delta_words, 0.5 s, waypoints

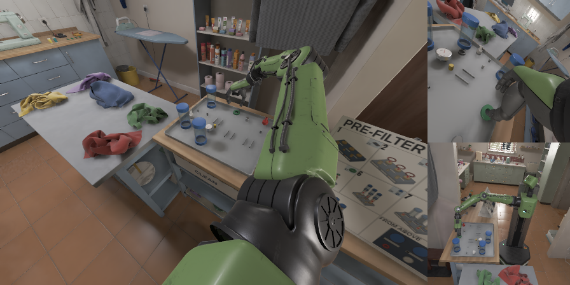R 117 437 678, -2 100 0, -90 -2 44, 51, tips 15 14 124, 24 80 126, 6 80 126, -10 40 66. Base. Head -49 48. Camera 514, 0 75 66, 100 0 0

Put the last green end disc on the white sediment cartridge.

R right 16 down 26 away 2 cw 5 tipright 1 open 1t500501500i500501500r500500500 B500500500 E500500
